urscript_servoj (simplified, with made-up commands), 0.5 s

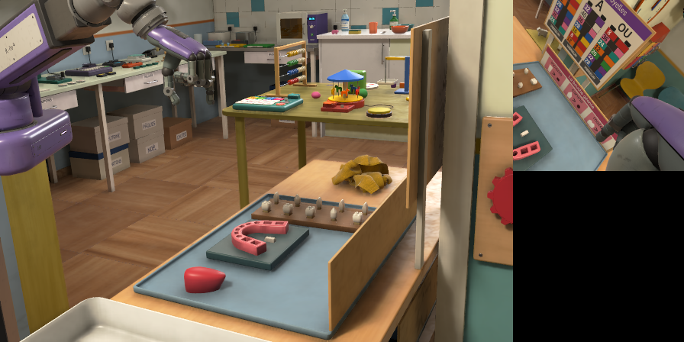R joints 36 109 63 18 -77 -29, 578 -295 352, -1 0 -100, 100 -10 -1, 28, tips 15 15 122, 15 79 123, 6 37 87, -9 32 78, -18 33 70. Torso joints 676. Base. Camera 786 -1348 539, -9 95 -30, 100 8 -5
servoj([0.6227, 1.9037, 0.063, 0.3130, -1.3428, -0.5080])
rq_move(179)
set_thumb([0.015, 0.015, 0.122])
set_index([0.015, 0.079, 0.123])
set_middle([0.006, 0.037, 0.087])
set_ring([-0.009, 0.032, 0.078])
set_little([-0.018, 0.033, 0.070])
set_torso([0.676])
set_base([0.000, 0.000, 0.0000])

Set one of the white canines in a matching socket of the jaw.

servoj([0.4017, 1.7859, 0.063, 0.1637, -1.1594, -0.2605])
rq_move(223)
set_thumb([0.015, 0.026, 0.122])
set_index([0.015, 0.068, 0.123])
set_middle([0.007, 0.037, 0.087])
set_ring([-0.009, 0.031, 0.078])
